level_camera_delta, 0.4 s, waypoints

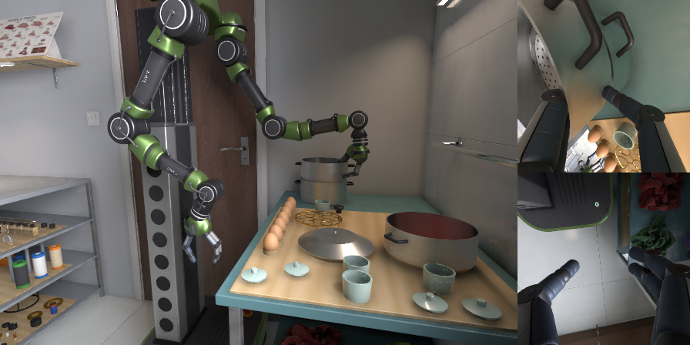R -190 450 901, 15 99 -3, 96 -15 -23, 64, tips 0 -41 146, 12 40 146, -12 40 146. L 362 231 1211, -33 85 40, 53 52 -67, 0, tips 0 6 143, 12 -8 146, -12 -8 146. Base. Camera 1163, 0 18 98, 100 1 0

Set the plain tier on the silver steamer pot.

R499500500500500500501t500500500i500501500m500501500 L500508500500501500500t500484492i500519490m500520489 B500500500
